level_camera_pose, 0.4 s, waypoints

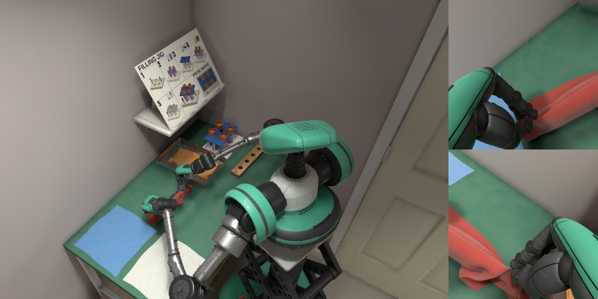R -187 1200 983, -15 98 -10, -89 -9 45, 0, tips 15 35 124, 23 46 124, 5 43 123, -10 42 56, -22 42 51. L -278 1200 840, 0 99 14, 78 9 -61, 0, tips 13 -38 122, 25 -45 124, 6 -54 122, -10 -43 56, -22 -42 51. Base. Camera 1273, 1 70 71, 100 -1 0
R453800496485598490411491545000t500500500i500500500m500500500r500500500l500500500 L430800460500599514578509439000t500500500i500500500m500500500r500500500l500500500 B500500500

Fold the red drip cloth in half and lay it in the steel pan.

R459806492490599486411498545000t501513496i498494497m500496498 L436806457504599510579503438000t504488495i495507497m500500499
